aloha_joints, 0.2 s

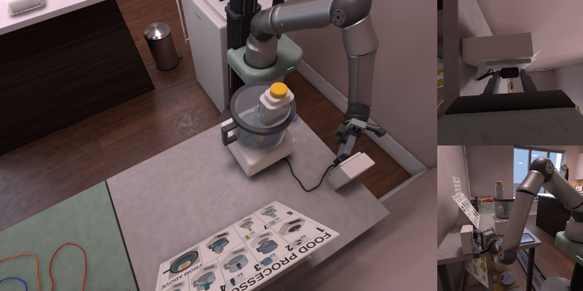R joints -4 52 11 106 -112 89 -115, 641 -83 80, 52 -85 0, 0 0 100, 44. Torso joints 416. Base. Camera 736 -564 747, -45 19 -87, 48 88 -6
[-0.070, 0.901, 0.187, 1.843, -1.959, 1.555, -2.005, 0.40, 0.416, 0.000, 0.000, 0.000]

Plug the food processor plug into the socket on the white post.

[-0.070, 0.902, 0.188, 1.841, -1.952, 1.557, -2.006, 0.53, 0.416, 0.000, 0.000, 0.000]
